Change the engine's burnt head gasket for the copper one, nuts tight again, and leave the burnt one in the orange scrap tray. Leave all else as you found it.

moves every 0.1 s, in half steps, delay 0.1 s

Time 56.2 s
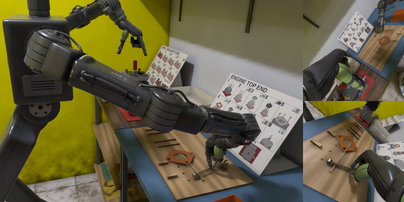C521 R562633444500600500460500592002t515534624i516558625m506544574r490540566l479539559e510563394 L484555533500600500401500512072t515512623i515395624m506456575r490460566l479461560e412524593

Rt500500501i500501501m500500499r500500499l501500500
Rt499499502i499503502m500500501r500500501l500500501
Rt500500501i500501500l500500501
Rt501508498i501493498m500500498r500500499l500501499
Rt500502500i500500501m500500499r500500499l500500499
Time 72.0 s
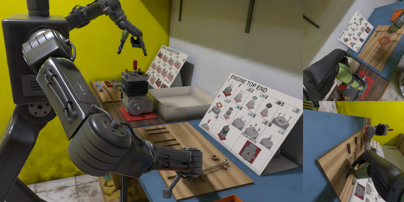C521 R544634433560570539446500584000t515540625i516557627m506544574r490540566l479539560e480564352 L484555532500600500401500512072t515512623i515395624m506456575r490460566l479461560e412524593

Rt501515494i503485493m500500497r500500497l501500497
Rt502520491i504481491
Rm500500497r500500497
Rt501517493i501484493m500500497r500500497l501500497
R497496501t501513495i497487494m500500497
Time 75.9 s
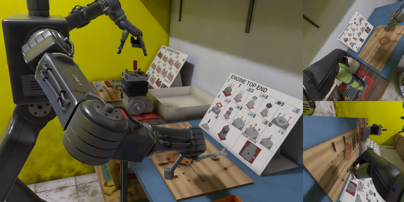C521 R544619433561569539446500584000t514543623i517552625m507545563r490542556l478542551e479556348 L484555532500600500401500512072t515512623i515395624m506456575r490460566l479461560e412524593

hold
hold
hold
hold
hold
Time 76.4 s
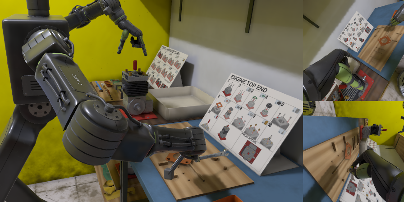C521 R544619433561569539446500584000t516543624i517552625m507545563r490542556l478542551e479556348 L484555532500600500401500512072t515512623i515395624m506456575r490460566l479461560e412524593

hold
Ri505473485
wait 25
Rt510532482
hold
R499492502501508509500
R500484500504516523500
R500476500505522532500
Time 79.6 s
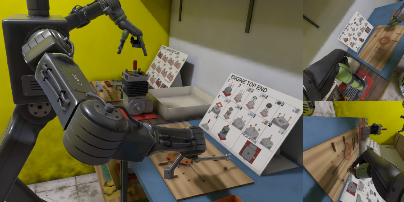C521 R544619433558572537449497586000t520543624i517552624m507545563r490542556l478542551e480555348 L484555532500600500401500512072t515512623i515395624m506456575r490460566l479461560e412524593

R500472500506524536500t503531483i505474486
R500468500506528541500
R503466499506530543500
R501466498506532547500t500531483e510480502
R501466496506536549500
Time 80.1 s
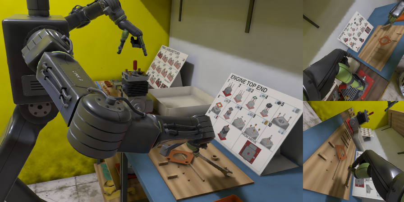C521 R544612433536589530477477595000t523543623i517552624m507545563r490542556l478542551e482551348 L484555532500600500401500512072t515512623i515395624m506456575r490460566l479461560e412524593

R503466497507538551500t499530484i505475487r500501499
R503468499508540554500t498523489i504482492
R503468499507544556500t497515494i502490496m500500499l500501499
R503468497507546558500t497514494
R504468495506546560500
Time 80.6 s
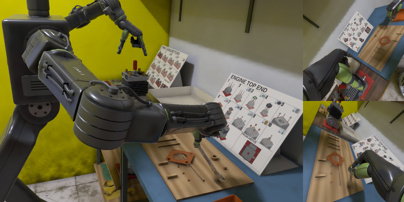C521 R544603432498596529528472592000t520543624i516553625m507545562r490543555l478542550e484548349 L484555532500600500401500512072t515512623i515395624m506456575r490460566l479461560e412524593

R502468494508548560500
R501470496508550560500
R500470494508552560500t498514495i502487495m500500501l500499501
R500470494508554560500
R498470493508556560500i502486495
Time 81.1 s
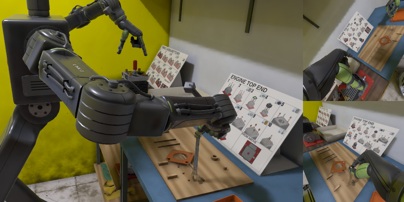C521 R543595431463581546575497566000t519543624i517554625m507545562r490543555l478542551e483545348 L484555532500600500401500512072t515512623i515395624m506456575r490460566l479461560e412524593

R496472492508556558500t498518492i503483493
R496472492508556558500t499521490i504479490
R495472492509556557500t499524488i503475488
R493472491509556557500t502526486i502473485
R493472491510556555500t504529484i505471484
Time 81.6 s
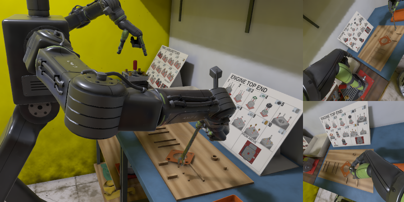C521 R543587429457552574588542522000t515544623i517554625m507545563r490543555l478542551e478541345 L484555532500600500401500512072t515512623i515395624m506456575r490460566l479461560e412524593

R491472490511556553500t505530484
R489470490513556552500
R488470491511556551500
R488472491512554549500
R488472491513554545500
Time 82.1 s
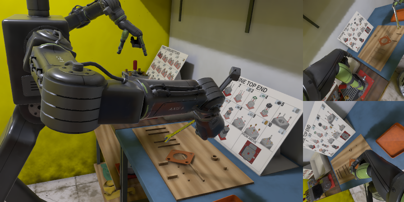C521 R541579427483527595559580488000t515544623i517553625m507545563r490543555l478542551e471537340 L484555532500600500401500512072t515512623i515395624m506456575r490460566l479461560e412524593

R488470491512552543500
R486470493513548541500
R486470493513546539500
R488468493512544536500
R488470493511542534500e484498492
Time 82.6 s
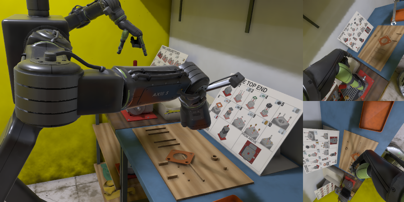C521 R540571425521516597516597481000t514544623i517553625m507545563r490543555l478542551e464534338 L484555532500600500401500512072t515512623i515395624m506456575r490460566l479461560e412524593

R489472494512538530500e485500495
R489474494511534528500e488500493
R491476495510530525500t507530483
R492478497507520515500
R492484497502508505500
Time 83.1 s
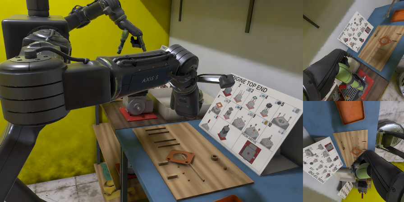C521 R538564423547516587485598490000t515544623i517553625m507545563r490543555l478542551e460533337 L484555532500600500401500512072t515512623i515395624m506456575r490460566l479461560e412524593

R494488498502502501500
hold
hold
hold
hold
B501506507
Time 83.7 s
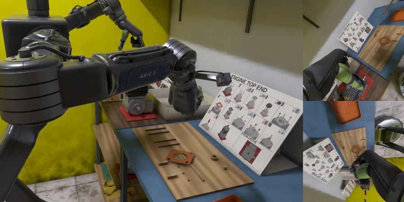C521 R538563422548516586483598492000t515544623i517553625m507545563r490543555l478542551e460533336 L484555532500600500401500512072t515512623i515395624m506456575r490460566l479461560e412524593

B504516520
B507529535
R496494516498500499500 B509540548
B510549559
B511555566
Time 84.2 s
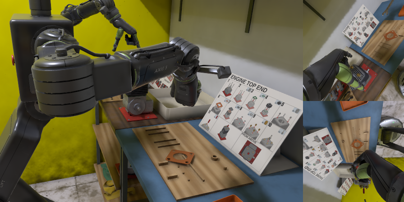C521 R539563452537515591485598490000t515544623i517553625m507545563r490543555l478542551e475533363 L473555555499600501400499500072t515512623i515395624m506456575r490460566l479461560e388525609

B511558570
B510558570
Rt508529484 B510555566
B510549559
B508541550
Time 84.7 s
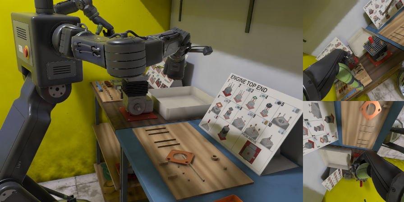C521 R529563517513516598488598486000t515544623i517553625m507545563r490543555l478542551e490533412 L438555600500600500403500474072t515512623i515395624m506456575r490460566l479461560e346524630

B506531538
B504519523
R505500490 B502507509
hold
hold
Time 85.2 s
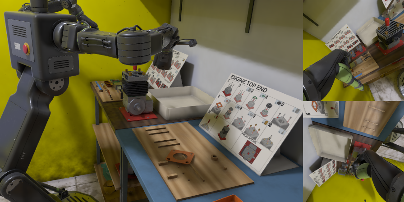C521 R521563541503516599490598484000t515544623i517553625m507545563r490543555l478542551e492533428 L422555614500600500407500464072t515512623i515395624m506456575r490460566l479461560e332524634

hold
hold
hold
hold
hold
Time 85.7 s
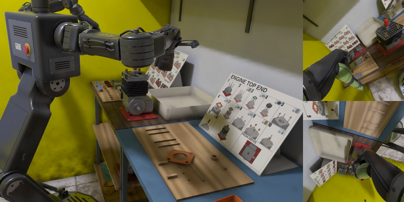C521 R522563541503516599490598485000t515544623i517553625m507545563r490543555l478542551e492533428 L423555613500600500407500464072t515512623i515395624m506456575r490460566l479461560e331524634

hold
hold
hold
hold
hold
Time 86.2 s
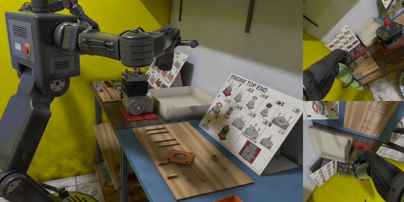C521 R522563540503516599489598485000t515544623i517553625m507545563r490543555l478542551e492533428 L423555613499600500407500464072t515512623i515395624m506456575r490460566l479461560e331524634

hold
hold
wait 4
Rt509530484
hold
hold
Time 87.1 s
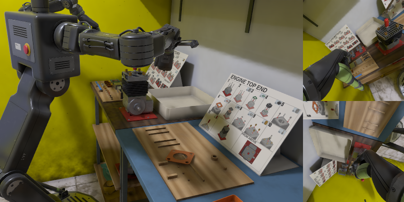C521 R522563541503516599489598485000t516544623i517553625m507545563r490543555l478542551e492533428 L423555613500600500407500464072t515512623i515395624m506456575r490460566l479461560e331524634

hold
hold
hold
hold
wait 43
Rt509530483i505472485
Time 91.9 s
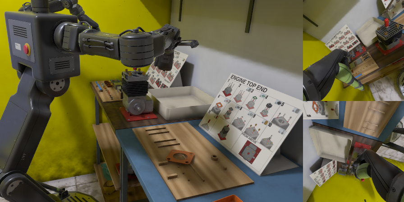C521 R522563541503516599489598485000t516544623i517553625m507545563r490543555l478542551e492533428 L423555613500600500407500464072t515512623i515395624m506456575r490460566l479461560e331524634

hold
hold
hold
hold
hold
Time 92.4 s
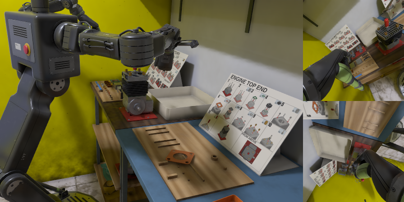C521 R522563541503516599489598485000t517543623i517553625m507545563r490543555l478542551e492533428 L423555613500600500407500464072t515512623i515395624m506456575r490460566l479461560e331524634

hold
hold
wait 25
Rt507531483
hold
hold
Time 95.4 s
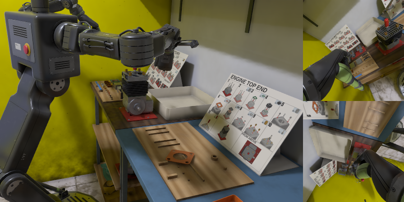C521 R522563541503516599489598485000t516543623i517553625m507545563r490543555l478542551e492533428 L423555613500600500407500464072t515512623i515395624m506456575r490460566l479461560e331524634

hold
hold
R501510480501506501500
R503524459501514501500
R503534446503518500500
R501542448504518502500
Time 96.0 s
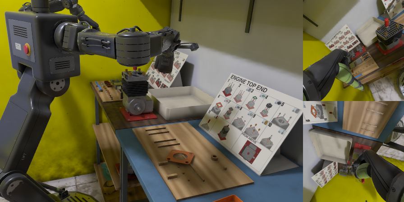C521 R523567535510515598488598486000t516543623i517553625m507545563r490543555l478542551e486531423 L423555613499600500407499464072t515512623i515395624m506456575r490460566l479461560e331524634

R496542471501512501500
R489536497
R491520505
hold
R497498500
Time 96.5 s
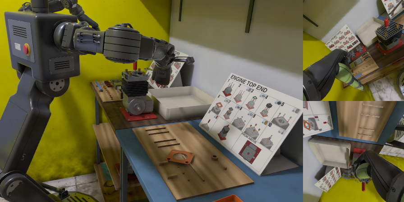C521 R523576530517514598486598488000t516543623i517553625m507545563r490543555l478542551e483529421 L423555613500600500407500464072t515512623i515395624m506456575r490460566l479461560e331524634

hold
hold
hold
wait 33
Rt506531482
hold
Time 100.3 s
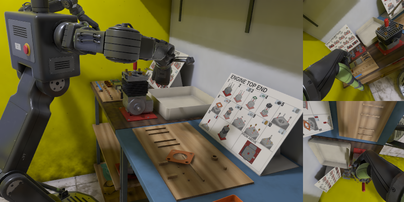C521 R523576530516514598486598488000t516543623i517553625m507545563r490543555l478542551e483529421 L423555613500600500407500464072t515512623i515395624m506456575r490460566l479461560e331524634

hold
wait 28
Ri505474486
hold
hold
hold
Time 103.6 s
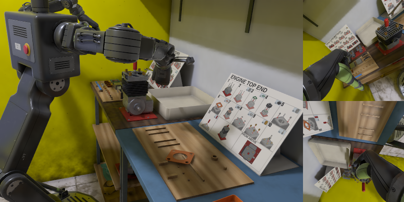C521 R523576530516514598486598488000t516543623i517553624m507545563r490543555l478542551e483529421 L423555613500600500407500464072t515512623i515395624m506456575r490460566l479461560e331524634

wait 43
Rt507532482
hold
hold
hold
hold
hold
hold
hold
hold
hold
hold
hold
hold
hold
hold
hold
hold
hold
hold
hold
hold
hold
hold
hold
hold
R499510501504502502500
R498524504507502502500
R498528504507502502500t507526487i504481492m500500499
R499526501507502502500t507527486i504480491
R497514500t507530484i505477489
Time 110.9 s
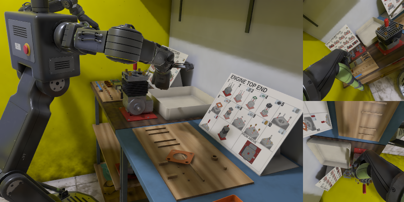C521 R523581531518509598484599493000t516543623i516553625m507545562r490543555l478542551e484530422 L423555613500600500407500464072t515512623i515395624m506456575r490460566l479461560e331524634

R497502500t508532481i506474486
hold
Rm500500501
Rt507532482
hold
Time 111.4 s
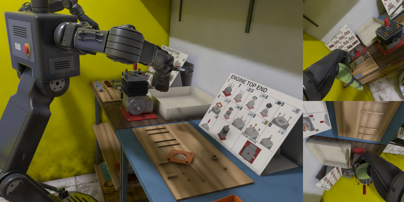C521 R523582531518509598484599494000t516543623i517552624m507545563r490543555l478542551e485530422 L423555613500600500407500464072t515512623i515395624m506456575r490460566l479461560e331524634

hold
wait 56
Rt506533481i505475487
hold
hold
hold
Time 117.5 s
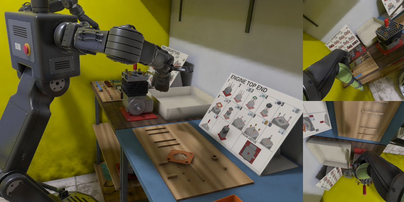C521 R523582531518509598484599494000t516543623i517553624m507545563r490543555l478542551e485530422 L423555613500600500407500464072t515512623i515395624m506456575r490460566l479461560e331524634

hold
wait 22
R491502502499502499500
R484506506499504496500
R481504509500504497500
R483500511
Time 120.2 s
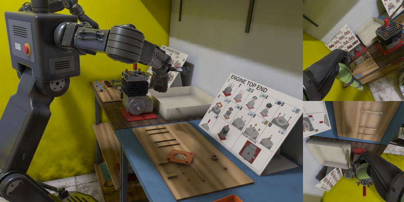C521 R521583532520509597486599494000t516543623i517553624m507545563r490543555l478542551e485529422 L423555613500600500407500464072t515512623i515395624m506456575r490460566l479461560e331524634

R483500511
R484498509
R488498508
R494498503
hold
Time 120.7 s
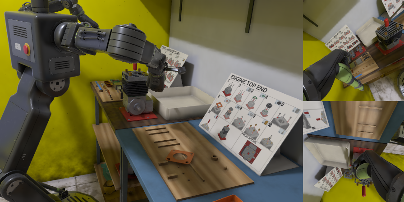C521 R518584534521509597486599494000t516543623i517553624m507545563r490543555l478542551e486529423 L423555613500600500407500464072t515512623i515395624m506456575r490460566l479461560e331524634

hold
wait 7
R504498504500490500500
R514498509500480500500
R523500517500470500500
R530498524500460500500
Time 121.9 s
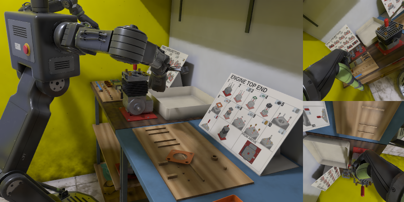C521 R520584535510510599486599492000t516543623i517553624m507545563r490543555l478542551e489532425 L423555613500600500407500464072t515512623i515395624m506456575r490460566l479461560e331524634

R535496530500456500500
R535496533500456500500
R532496535501456499500
R530496535501456499500
R525496537500456500500
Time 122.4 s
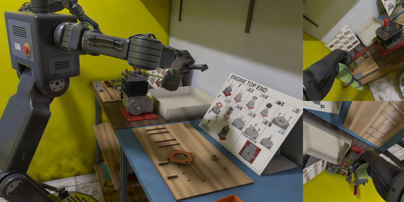C521 R527584542470509595491599487000t515543623i517553624m507545563r490543555l478542551e502539440 L423555613500600500407500464072t515512623i515395624m506456575r490460566l479461560e331524634

R524496538500456500500
R521498538500456500500e544514590
R518496538501456499500t509533481
R515496538500456497500
R513498535499458499500
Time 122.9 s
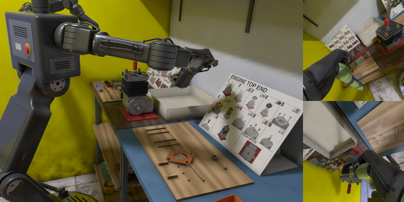C521 R532583552434509575498599485000t516543623i517553625m507545563r490543555l478542551e514543466 L423555613499600500407500464072t515512623i515395624m506456575r490460566l479461560e331524634

R507496529500466500500
R505496520500476500500
R500498503500492500500
R498498489500504500500
R506496486500506500500
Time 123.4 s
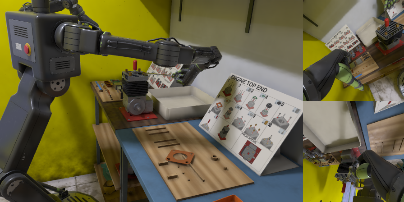C521 R534583557420510559501599485000t516543623i517553625m507545563r490543555l478542551e516544478 L423555614500600500407500464072t515512623i515395624m506456575r490460566l479461560e331524634

R516494494
R521484500
R520472498
R511456485500508500500
R498448474500520500500
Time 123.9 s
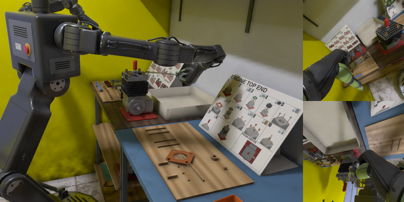C521 R539579556422510561501599485000t516543623i517553625m507545563r490543555l478542551e516542479 L423555613499600500407499464072t515512623i515395624m506456575r490460566l479461560e331524634

R480456469499532499500
R462470470499540496500
R450478472497544494500
R446482476496548496500
R439494480497548497500
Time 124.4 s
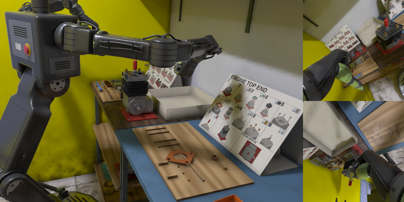C521 R532571548448514584498598483000t516543623i517553625m507545563r490543555l478542551e508538449 L423554613500600500407500464072t515512623i515395624m506456575r490460566l479461560e331524634

R429508484497544497500
R432520491499534499500
R445528496500520500500
R466522498501510501500
R487508501
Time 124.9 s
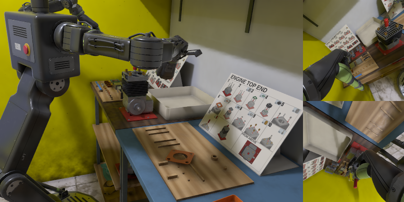C521 R517575546477516596494598483000t516543623i517553625m507545563r490543555l478542551e498536435 L423555613500600500407500464072t515512623i515395624m506456575r490460566l479461560e331524634

hold
hold
hold
hold
hold
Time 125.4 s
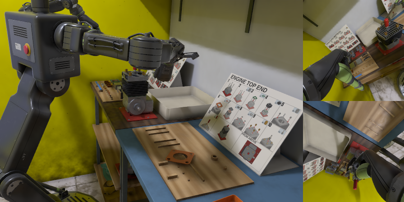C521 R517576546478515596494598483000t516543623i517553625m507545563r490543555l478542551e498536435 L423555613500600500407500464072t515512623i515395624m506456575r490460566l479461560e331524634

hold
hold
hold
hold
hold
hold
hold
hold
hold
hold
hold
hold
hold
hold
Rt506533481
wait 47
R493504501502518496500
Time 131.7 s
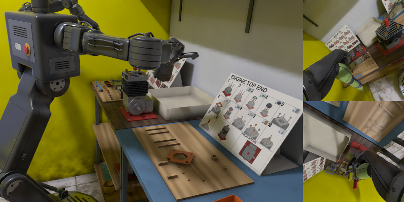C521 R517576546478515596494598483000t516543623i517553625m507545563r490543555l478542551e498536435 L423555613500600500407500464072t515512623i515395624m506456575r490460566l479461560e331524634

R489510502503532492500
R490504501503522494500
R494500500501508499500
R497498500
hold
